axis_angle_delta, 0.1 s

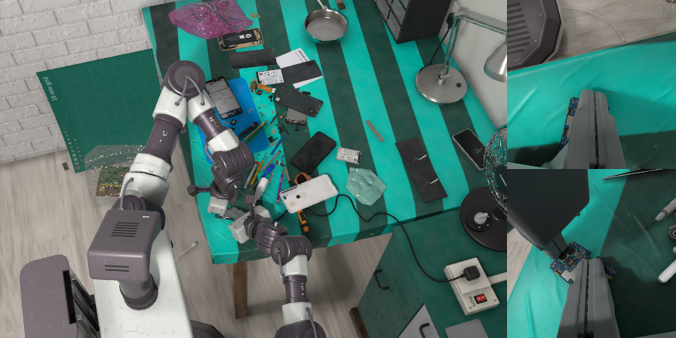R 320 330 8, -29 77 -57, 93 36 0, 0. L 273 346 4, -19 9 -98, 45 89 -1, 0. Camera 146 -448 1557, 15 49 -86, 96 -28 1

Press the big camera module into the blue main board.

right position: 0.0 -0.1 -0.2; rotation: -0.98 -0.16 -0.14 0.3
left position: 0.0 0.0 -0.4
